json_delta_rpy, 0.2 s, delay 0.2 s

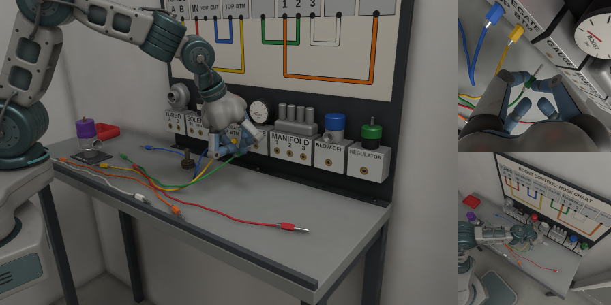R 619 -101 97, 39 -5 -92, 9 -99 9, 27, tips 0 -25 161, 3 0 152, 0 20 124, -21 0 124. Base. Camera 60 -771 431, 57 74 -36, 78 -63 -5

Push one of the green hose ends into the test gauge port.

{"arm": {"position": {"x": -0.3, "y": 0.1, "z": -0.5}, "rotation": {"roll": -0.1, "pitch": 0.0, "yaw": 0.1}, "grip": 0.08}}
